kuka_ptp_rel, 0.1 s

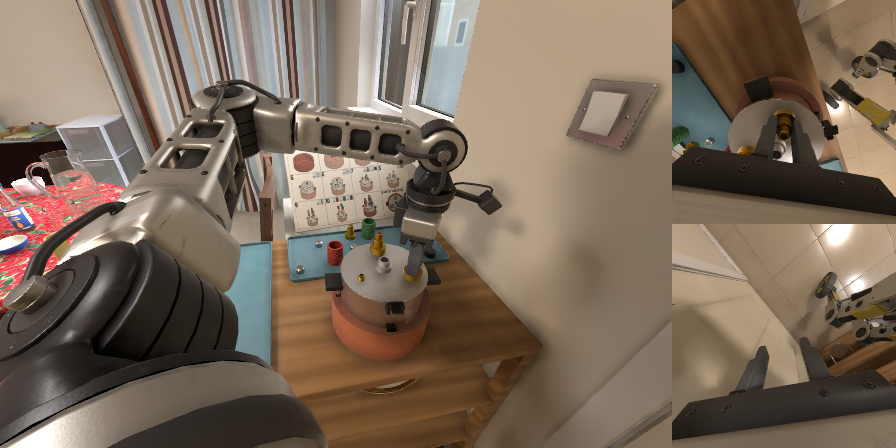R joints 83 117 -72 133 -80 96 -24, 211 -431 194, 0 0 -100, -66 75 0, 44. L joints 115 62 -115 109 -80 84 163, 414 289 174, 0 0 -100, -88 -48 0, 20. Torso joints 374. Base. Head 55 33. Camera 91 73 488, 48 69 -54, 82 -57 0

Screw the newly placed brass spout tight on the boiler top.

L: PTP_REL {A1 -0.46, A2 0.10, A3 0.49, A4 0.02, A5 -0.21, A6 0.15, A7 -6.17}
L: GRIP(0.1)
